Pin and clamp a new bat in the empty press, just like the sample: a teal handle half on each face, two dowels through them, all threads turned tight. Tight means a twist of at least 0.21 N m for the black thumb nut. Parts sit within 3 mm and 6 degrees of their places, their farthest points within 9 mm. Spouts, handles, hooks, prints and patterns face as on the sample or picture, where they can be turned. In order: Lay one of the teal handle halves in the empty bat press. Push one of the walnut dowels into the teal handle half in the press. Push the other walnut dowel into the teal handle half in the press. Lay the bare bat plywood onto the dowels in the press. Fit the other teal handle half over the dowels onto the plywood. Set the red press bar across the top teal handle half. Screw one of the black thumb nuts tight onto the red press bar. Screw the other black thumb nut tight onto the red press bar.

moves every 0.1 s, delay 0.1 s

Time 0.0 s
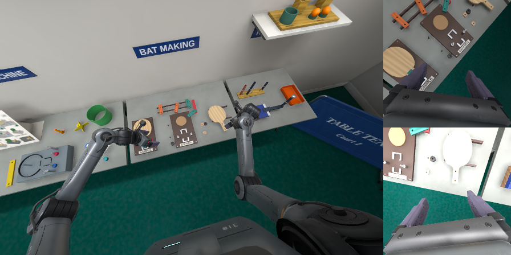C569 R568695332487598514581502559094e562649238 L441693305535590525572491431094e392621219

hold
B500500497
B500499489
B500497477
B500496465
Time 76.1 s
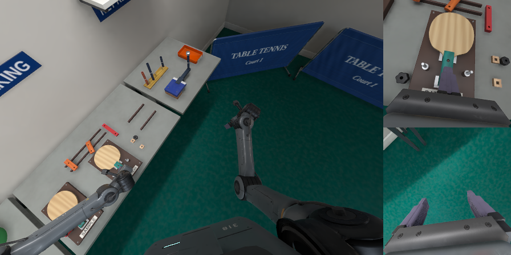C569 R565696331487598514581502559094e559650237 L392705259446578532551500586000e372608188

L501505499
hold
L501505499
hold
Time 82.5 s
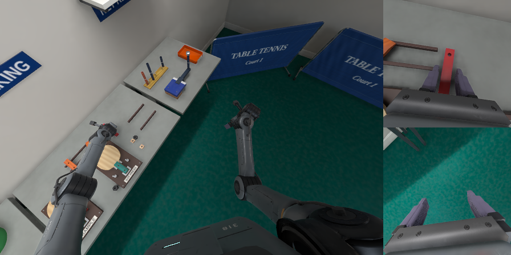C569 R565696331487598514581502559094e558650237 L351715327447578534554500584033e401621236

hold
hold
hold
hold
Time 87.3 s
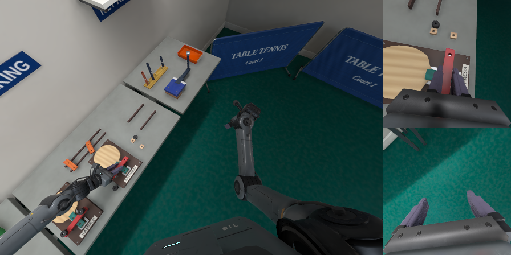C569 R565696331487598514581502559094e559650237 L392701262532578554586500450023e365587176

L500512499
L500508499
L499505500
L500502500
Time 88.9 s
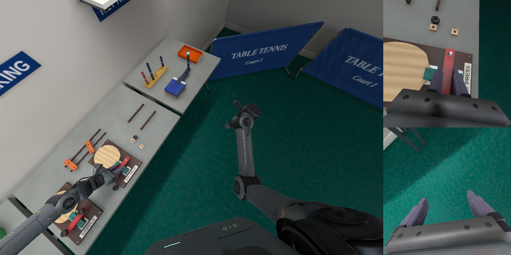C569 R565696331487598514581502559094e559650237 L392705262532578554586500450023e366591177

hold
hold
hold
hold
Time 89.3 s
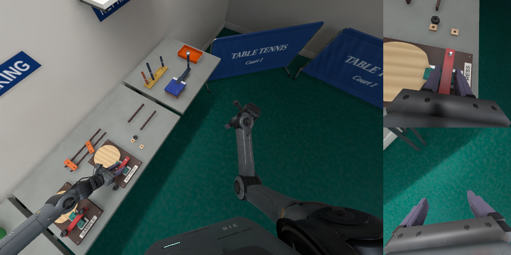C569 R565696331487598514581502559094e559650237 L392705262532578554586500450035e366591177

hold
hold
hold
L501498499
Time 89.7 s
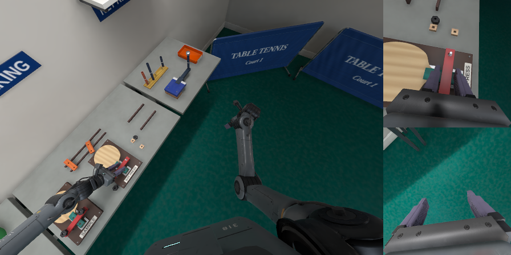C569 R565696331487598514581502559094e559650237 L392705262532578554586500450035e366591177

L501492499
L499486498499500500500
L498482496497500501500
L498480493496500503512
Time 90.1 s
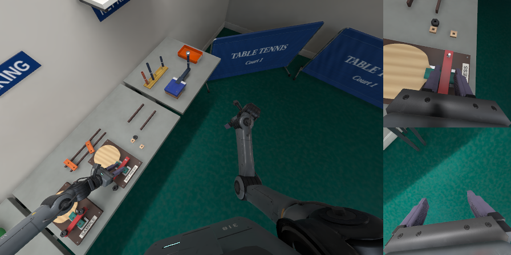C569 R565696331487598514581502559094e559650237 L392701261532578553586499450035e365588177

L497481487493500505500
L495485482490500506500
L495490478487499507500
L495495474485499508500
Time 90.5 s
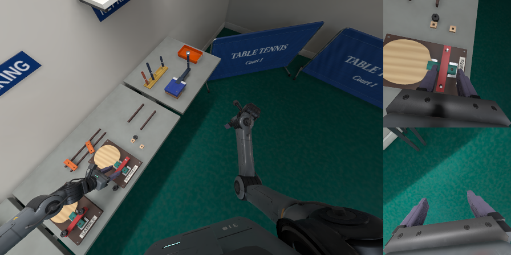C569 R565696331487598514581502559094e559650237 L390693255525587543587500450047e364578174

L494499472485500509500
L493502472485500509500
L493506472484500508500
L494510473485500508500
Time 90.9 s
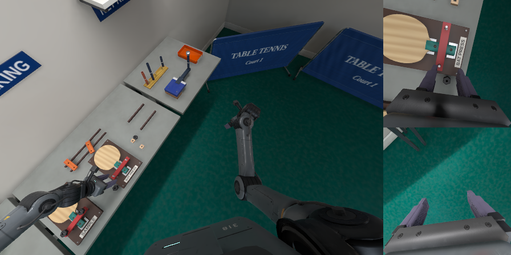C569 R565696331487598514581502559094e559650237 L387693242512597522587500451047e363575174

L495514476487500508500
L496518480488500507500
L497521486491500504500
L498521492495500503500
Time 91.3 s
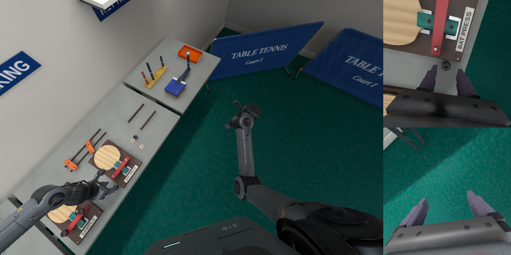C569 R565696331487598514581502559094e559650237 L385700233502600503587500451047e364581176

L499518495
L500514497499500501500
L500509499
L500505501
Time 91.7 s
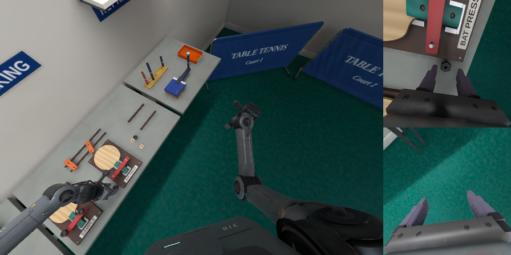C569 R565696331487598514581502559094e559650237 L385707231500600500587500451047e365587179

hold
hold
hold
hold
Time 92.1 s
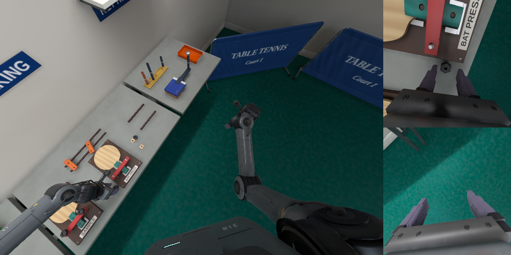C569 R565696331487598514581502559094e559650237 L385708231500600500587500451047e365588179

hold
L499503500
L498506499
L498510499500499499500
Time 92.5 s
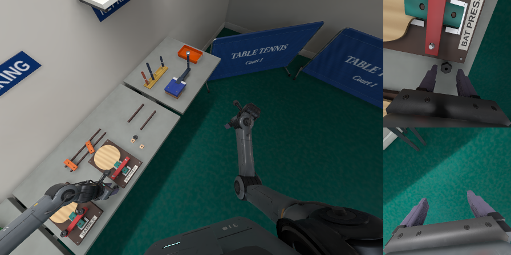C569 R565696331487598514581502559094e559650237 L385709231500600500587500451047e365589179

L498513500
L499512500
L500510500
L500506500
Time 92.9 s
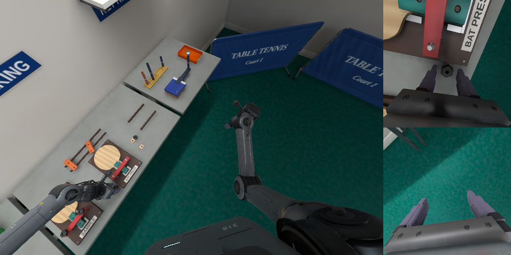C569 R565696331487598514581502559094e559650237 L384714231501600500587499452047e366592180

L500503500
hold
hold
L500500500500500500460
